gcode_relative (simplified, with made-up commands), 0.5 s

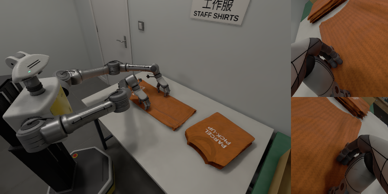R 635 158 21, 4 1 -100, 52 -85 1, 61, tips 12 12 134, 25 90 135, 6 90 135, -11 90 132. L 820 269 20, 1 -1 -100, -52 85 -1, 62, tips 12 -12 134, 25 -90 135, 7 -90 135, -11 -90 132. Base. Camera 467 -680 792, 16 76 -63, 97 -22 -2

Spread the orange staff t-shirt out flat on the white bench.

T1 G91 G1 X0.2 Y-0.3 Z-4.9 A0.0 B0.0 C0.0 S61.5
T1 M100 (ring) 0.0 1.3 -1.1
T2 G91 G1 X-0.4 Y-0.5 Z-3.5 A0.0 B0.0 C0.0 S61.1
T2 M100 (middle) -1.0 0.3 0.9
